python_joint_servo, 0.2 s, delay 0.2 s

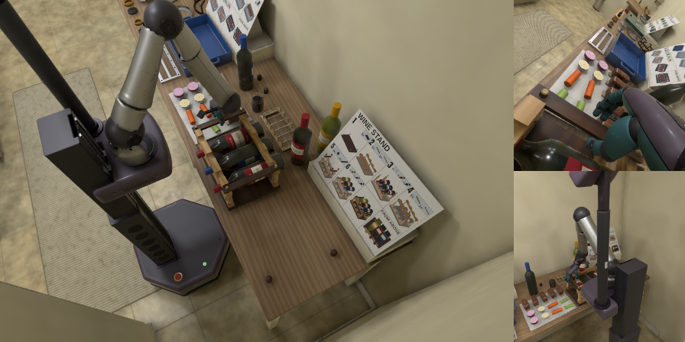R joints -16 40 -19 120 -107 -53 28, 389 109 169, -1 0 -100, 0 100 0, 36, tips 15 21 124, 24 72 126, 6 72 125, -10 41 65, -22 40 59. Torso joints 872. Base. Camera 165 -731 1255, 20 44 -87, 89 -45 -2
arm.servo_j([-0.271, 0.699, -0.332, 2.099, -1.871, -0.918, 0.495])
arm.gripper.move(0.036)
arm.move_thumb(0.015, 0.021, 0.124)
arm.move_index(0.024, 0.072, 0.126)
arm.move_middle(0.006, 0.072, 0.125)
arm.move_ring(-0.010, 0.041, 0.065)
arm.move_little(-0.022, 0.040, 0.059)
torso.move(0.872)
base.move(0.000, 0.000, 0.000)

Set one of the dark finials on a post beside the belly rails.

arm.servo_j([-0.296, 0.627, -0.359, 2.102, -1.933, -0.942, 0.577])
arm.gripper.move(0.042)
arm.move_thumb(0.015, 0.018, 0.124)
arm.move_index(0.024, 0.075, 0.125)
arm.move_middle(0.006, 0.075, 0.125)
arm.move_ring(-0.010, 0.040, 0.065)
arm.move_little(-0.021, 0.039, 0.059)
